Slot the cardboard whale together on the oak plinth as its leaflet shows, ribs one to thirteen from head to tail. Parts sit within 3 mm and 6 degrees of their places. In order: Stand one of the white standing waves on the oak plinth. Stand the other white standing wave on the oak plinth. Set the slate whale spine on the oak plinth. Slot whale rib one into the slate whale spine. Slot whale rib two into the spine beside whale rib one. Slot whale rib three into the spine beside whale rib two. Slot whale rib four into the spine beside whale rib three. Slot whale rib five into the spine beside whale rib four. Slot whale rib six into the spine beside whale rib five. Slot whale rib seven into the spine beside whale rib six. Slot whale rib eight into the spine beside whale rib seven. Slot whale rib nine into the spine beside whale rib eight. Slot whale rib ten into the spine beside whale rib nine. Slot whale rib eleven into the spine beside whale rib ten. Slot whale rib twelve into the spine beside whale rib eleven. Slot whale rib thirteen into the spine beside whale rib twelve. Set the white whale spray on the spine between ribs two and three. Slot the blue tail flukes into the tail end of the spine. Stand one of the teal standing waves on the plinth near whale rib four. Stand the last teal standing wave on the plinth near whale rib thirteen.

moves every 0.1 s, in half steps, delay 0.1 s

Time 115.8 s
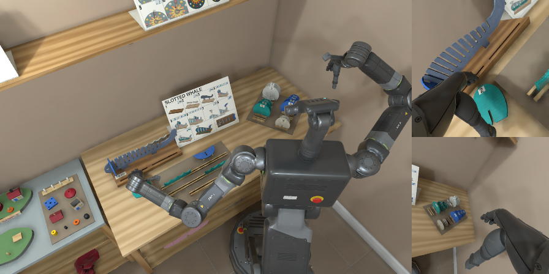C552 R628712489500600500508500600096t515488623i521606624m504606625r487607622l472604602e689709449 L399833427493600499529502404096t515519619i521388620m504387621r488386618l471389598e474791367

hold
hold
hold
L500512504t500496503i500503503m500504503r500505503l500504503
L498522505
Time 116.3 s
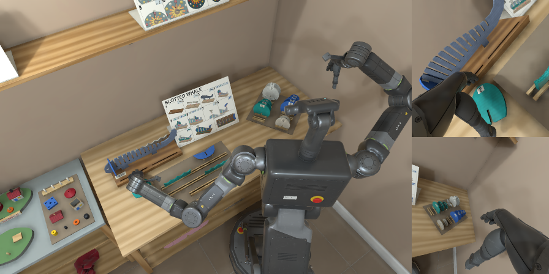C552 R628712489500600500508500600096t515488623i521606624m504606625r487607622l472604602e689709449 L399834427492600500529502404096t515519619i521387620m505389622r488387618l471390598e475791368

L500526504t500495503i500506504m499503503r500505503l500504503
L501530502497502497500t500494502i500509503m499504501r499505503l501506504
Lt500494503m499505501
L500528500i500503501m500505500r500505502l500504503
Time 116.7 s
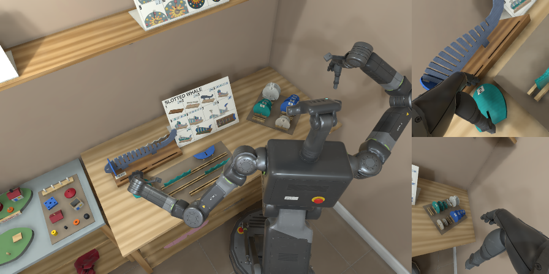C552 R629712489500600500508500600096t515488623i521606624m504606625r487607622l472604602e689709449 L398835427490599503529506404096t515512623i521396624m504394625r488389619l472396602e475792368

L500528500491500493500i500503501m500505500r500506502l500503502
Lt500494501i500507501m500505500l500504502
L502526499t500494501m500506500r499504502l500504502
Lm500505500
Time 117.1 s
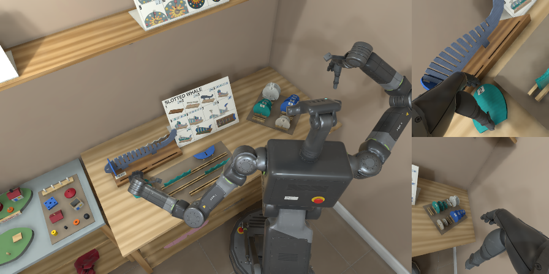C552 R629712489500600500508500600096t515488623i521606624m504606625r487607622l472604602e689709449 L398835428489599504529507405091t515507624i521402626m504401625r488390619l472401605e476793368

Li500503499m500505500
Li500503499m500505500l500503501
Li500504500m500505500r500499500l500503501
L503526497488502492500t500505499i500506500m500505500
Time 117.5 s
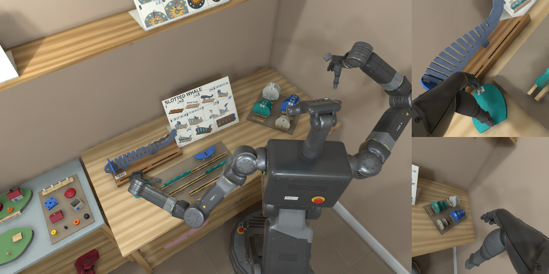C552 R629712489500600500508500600096t515488623i521606624m504606625r487607622l472604602e689709449 L398835427489599504529507405080t515503625i521407625m504408625r488389619l472406607e476793368

L508526486488510492500i500506500m500505500l500504502
L516524475488520492500i500505500m500505500r499500500l500509502
L521522466490526491500i500506500m500505500r501501501l501510502
L525516460491528493500i500506500m500505500r504505502
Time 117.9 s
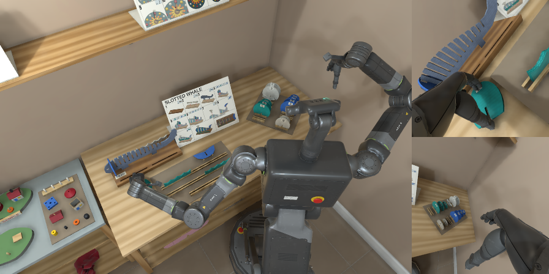C552 R629712490500600500508500600096t515488623i521606624m504606625r487607622l472604602e689709449 L400836424489599504519506402079t515508624i521414625m504414625r483378614l472415609e476792366

L528512457491530493500i500505500m500505500r505507503l500504500
L530512454492532495500m500505500l500504500
L527512453492532497500i502506500m500505500
L526512451493532498500m500505500l500504500
